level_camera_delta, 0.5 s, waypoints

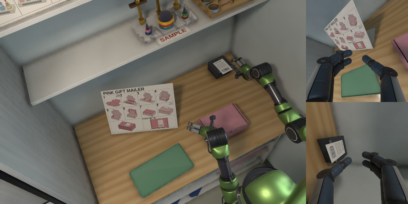R 319 1212 1037, -46 26 85, -9 -97 24, 25, tips 0 -21 146, 12 20 147, -12 20 146. L 39 1162 605, -61 51 60, 71 69 13, 24, tips 0 21 145, 12 -20 146, -12 -20 147. Base. Camera 1411, -12 83 55, 99 14 0

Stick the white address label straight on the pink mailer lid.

R500579500500500500499t500500500i500500500m500500500 L501580500500500500499t500500500i500500500m500500500 B500500500
